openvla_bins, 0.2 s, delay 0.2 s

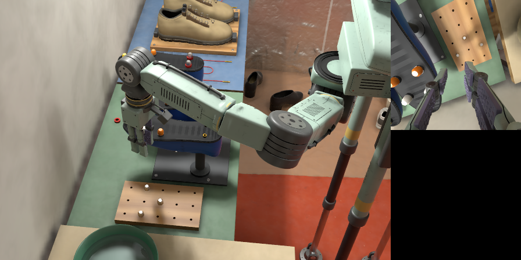R -131 34 1269, 0 71 70, -52 60 -61, 30. Base. Camera 1869, 0 -71 -70

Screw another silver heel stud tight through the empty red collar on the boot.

128 153 152 128 109 108 64 128 128 128
